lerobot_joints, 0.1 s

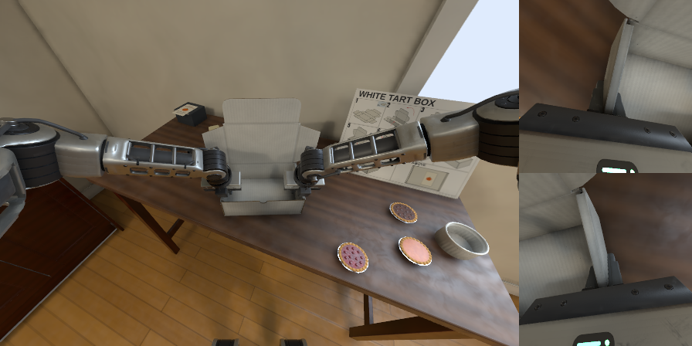R joints 93 27 -125 97 -118 51 -96, 498 -128 20, 37 1 -93, 2 -100 0, 10. L joints 83 29 -111 96 57 -61 83, 494 112 20, 36 1 -93, 3 -100 0, 9. Torso joints 470. Base. Head 0 46. Camera 117 0 494, 70 0 -71, 0 -100 0
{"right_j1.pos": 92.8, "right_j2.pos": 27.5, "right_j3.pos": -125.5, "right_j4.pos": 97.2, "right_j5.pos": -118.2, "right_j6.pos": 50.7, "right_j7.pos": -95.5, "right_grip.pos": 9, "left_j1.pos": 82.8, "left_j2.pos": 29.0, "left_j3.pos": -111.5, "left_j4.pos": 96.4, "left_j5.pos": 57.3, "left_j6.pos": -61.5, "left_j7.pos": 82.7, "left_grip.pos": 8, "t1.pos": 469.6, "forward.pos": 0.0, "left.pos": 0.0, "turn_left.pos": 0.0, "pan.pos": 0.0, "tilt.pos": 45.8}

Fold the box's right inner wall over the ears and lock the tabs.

{"right_j1.pos": 91.9, "right_j2.pos": 27.3, "right_j3.pos": -125.8, "right_j4.pos": 96.6, "right_j5.pos": -119.5, "right_j6.pos": 50.0, "right_j7.pos": -94.7, "right_grip.pos": 8, "left_j1.pos": 82.8, "left_j2.pos": 29.1, "left_j3.pos": -111.7, "left_j4.pos": 96.8, "left_j5.pos": 56.3, "left_j6.pos": -61.2, "left_j7.pos": 83.0, "left_grip.pos": 4, "t1.pos": 468.1, "forward.pos": 0.0, "left.pos": 0.0, "turn_left.pos": 0.0, "pan.pos": 0.0, "tilt.pos": 45.8}
